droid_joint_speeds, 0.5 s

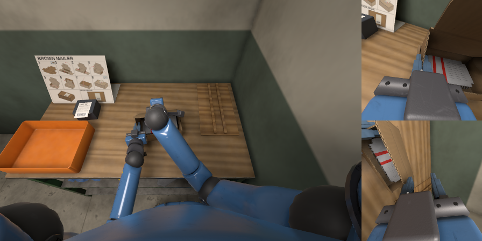R joints -42 18 114 -28 -88 -63, 552 74 1081, 76 7 -64, 64 5 77, 46. L joints -7 -15 107 -38 -22 41, 548 206 926, 96 10 -27, 12 -99 2, 6. Torso joints 711. Base. Head -3 56. Camera 100 -4 1625, 56 -3 -83, -5 -100 0

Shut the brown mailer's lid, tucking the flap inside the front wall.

[-0.03, -0.10, 0.01, 0.03, -0.01, 0.07, 0.51, 0.00, 0.00, 0.00, 0.00, 0.00, 0.00, 1.00, 0.000, 0.000, 0.000, 0.000, 0.00, 0.00]
